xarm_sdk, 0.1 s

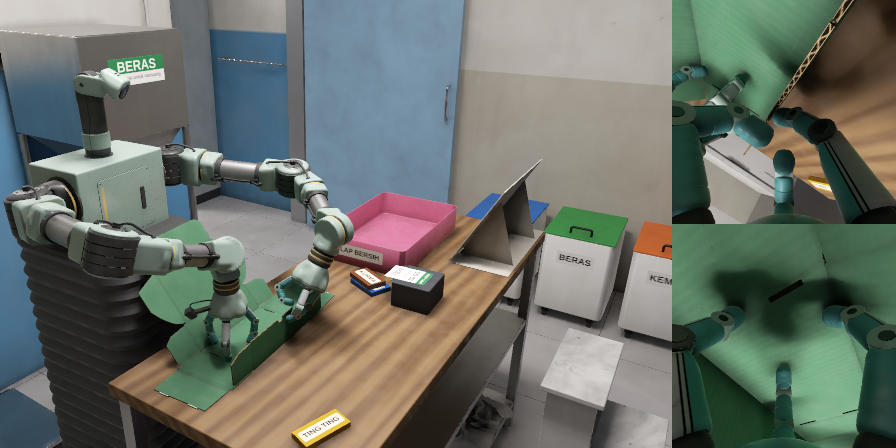R 444 -45 867, -1 1 -100, -51 86 1, 80, tips 0 -48 146, 41 24 147, -41 24 146. L 547 62 915, -27 -43 -86, 46 73 -51, 11, tips 0 -4 145, 16 -10 109, -16 -9 108. Base. Camera 1233 -961 1664, -45 81 -38, 88 48 1
right.set_servo_cartesian([443.6, -44.8, 867.2, 179.3, -0.1, -149.2])
right.set_gripper_position(477)
right.move_thumb(0.0, -48.2, 146.4)
right.move_index(41.4, 23.5, 146.6)
right.move_middle(-41.5, 23.6, 146.4)
left.set_servo_cartesian([547.0, 61.9, 915.4, -149.6, 0.1, 148.1])
left.set_gripper_position(68)
left.move_thumb(0.0, -3.6, 144.8)
left.move_index(16.3, -9.5, 108.7)
left.move_middle(-16.0, -9.2, 108.0)
base.move(0.0, 0.0, 0.0)

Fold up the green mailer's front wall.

right.set_servo_cartesian([443.0, -47.3, 844.2, 179.8, 0.0, -149.7])
right.set_gripper_position(533)
right.move_thumb(0.0, -50.3, 147.8)
right.move_index(40.6, 30.1, 148.8)
right.move_middle(-48.9, 24.3, 148.0)
left.set_servo_cartesian([576.7, 107.5, 905.9, -149.8, 0.0, 152.6])
left.set_gripper_position(55)
left.move_thumb(0.0, -0.8, 146.5)
left.move_index(16.3, -9.6, 108.6)
left.move_middle(-16.3, -9.6, 108.4)
base.move(0.1, 0.0, 0.0)
